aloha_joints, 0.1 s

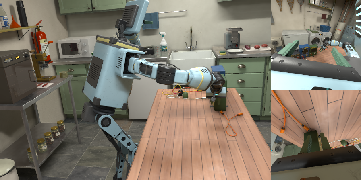R joints 98 90 -89 84 120 -61 -66, 448 -565 90, 32 39 -86, -76 65 0, 29. L joints 104 18 -14 136 -104 85 33, 329 46 565, 41 -91 -7, -91 -41 -9, 110. Torso joints 435. Base. Camera -562 -1629 682, 39 87 -32, 90 -43 -8
[1.812, 0.322, -0.236, 2.366, -1.818, 1.486, 0.574, 1.00, 1.716, 1.563, -1.546, 1.461, 2.093, -1.071, -1.156, 0.27, 0.435, 0.000, 0.000, 0.000]

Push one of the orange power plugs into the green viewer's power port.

[1.811, 0.322, -0.236, 2.366, -1.818, 1.486, 0.574, 1.00, 1.702, 1.406, -1.533, 1.195, 2.150, -1.203, -1.398, 0.27, 0.435, 0.000, 0.000, 0.000]
